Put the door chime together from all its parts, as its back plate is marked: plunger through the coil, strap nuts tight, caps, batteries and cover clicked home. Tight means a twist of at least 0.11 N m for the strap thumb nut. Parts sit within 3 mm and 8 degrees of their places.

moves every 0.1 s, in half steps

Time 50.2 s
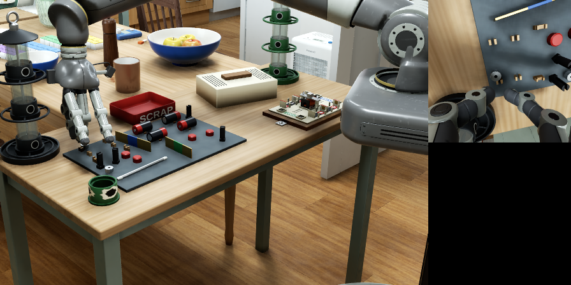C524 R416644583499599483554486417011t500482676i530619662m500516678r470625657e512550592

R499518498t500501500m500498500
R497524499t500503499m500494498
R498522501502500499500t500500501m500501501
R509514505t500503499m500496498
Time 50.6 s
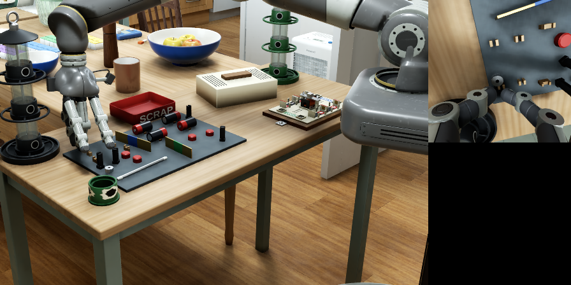C524 R416649583500599484554486417005t500483675i530624658m500512677r470624657e511553591

R518506509t500500501m500503501
R522500514
R523500511
R522500510
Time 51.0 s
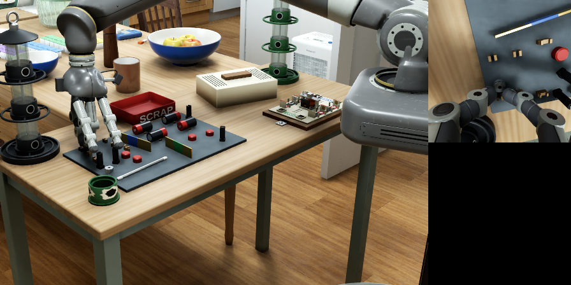C524 R420650585499599484554487417007t500483676i530624657m500514678r470624657e514549595

R521500512
R515500508
hold
hold
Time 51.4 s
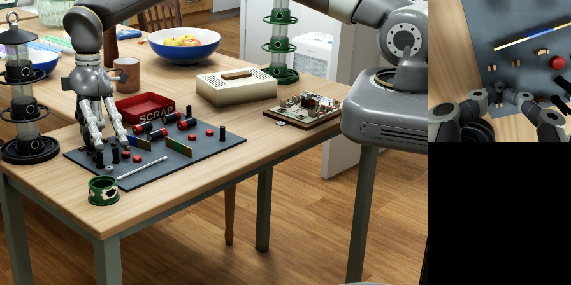C524 R423650587499599484554487417008t500483676i530624657m500515678r470624657e516546597

R503472497504500500500
R510446493511500499500
R527444483520500500500
R541462479526500499500e524428471
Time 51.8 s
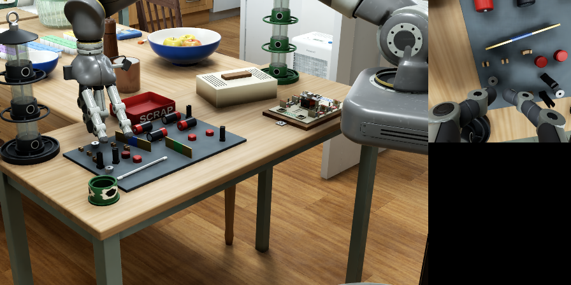C524 R428640585499600495554496416008t500483676i530624657m500514678r470624657e519536594

R529480487519500498500
R511492495
hold
hold
